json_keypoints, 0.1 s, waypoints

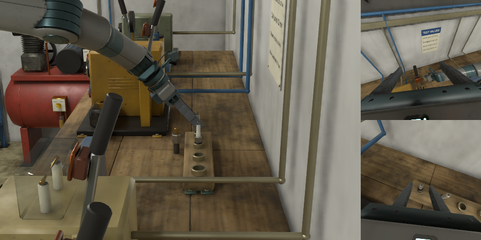R 792 164 81, 63 16 -76, 24 -97 0, 56. L 547 296 568, 83 -25 -50, -24 -97 8, 128. Camera 789 -1267 612, -3 94 -35, 100 3 -1
{"right": {"points": [715.8, 145.3, 172.1, 782.5, 200.9, 81.0, 800.8, 127.1, 81.0]}, "left": {"points": [447.9, 326.4, 627.7, 529.4, 224.7, 573.9, 565.6, 367.7, 561.9]}}

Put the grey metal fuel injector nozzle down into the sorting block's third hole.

{"right": {"points": [714.3, 144.7, 181.6, 780.4, 200.1, 89.9, 798.3, 126.3, 89.6]}, "left": {"points": [448.1, 326.5, 627.5, 529.7, 224.9, 573.7, 565.8, 367.9, 561.8]}}
